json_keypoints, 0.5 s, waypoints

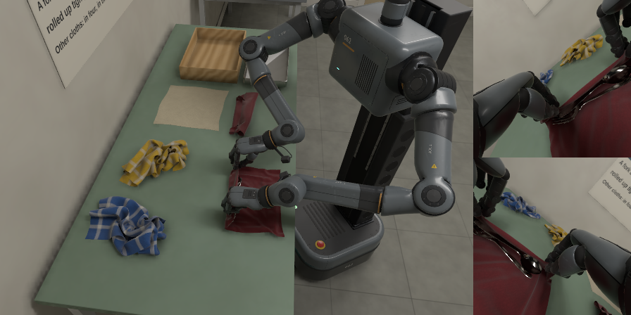R 524 -16 54, 33 -14 -93, 85 -37 36, 0, tips 16 39 125, 24 52 125, 6 51 125, -14 43 56. L 613 140 53, 30 -19 -93, -78 52 -36, 0, tips 15 -38 124, 24 -50 125, 6 -50 125, -14 -42 56. Base. Camera 857 720 963, -28 -62 -73, -92 40 1
{"right": {"points": [483.8, 1.0, 166.1, 515.2, -12.3, 50.6, 532.2, -19.8, 57.9], "thumb": [16.1, 38.8, 124.6], "index": [23.9, 52.2, 125.5], "middle": [5.6, 51.4, 124.6], "ring": [-13.6, 42.8, 56.2]}, "left": {"points": [576.9, 163.0, 164.7, 605.4, 144.9, 49.1, 620.9, 134.6, 56.3], "thumb": [15.2, -38.4, 124.4], "index": [23.7, -50.2, 124.9], "middle": [5.6, -49.6, 125.1], "ring": [-13.5, -42.4, 56.4]}, "base": [0.0, 0.0, 0.000]}

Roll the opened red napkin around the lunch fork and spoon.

{"right": {"points": [463.0, 11.9, 159.4, 499.9, -3.6, 45.8, 516.6, -11.0, 54.0], "thumb": [20.0, 64.2, 114.6], "index": [22.9, 38.2, 120.4], "middle": [5.6, 41.9, 119.4], "ring": [-13.6, 42.9, 56.1]}, "left": {"points": [560.8, 173.6, 157.6, 594.6, 151.3, 44.2, 609.8, 141.3, 52.4], "thumb": [19.4, -62.8, 114.9], "index": [22.7, -36.3, 118.9], "middle": [5.6, -38.3, 118.7], "ring": [-13.4, -42.5, 56.3]}}
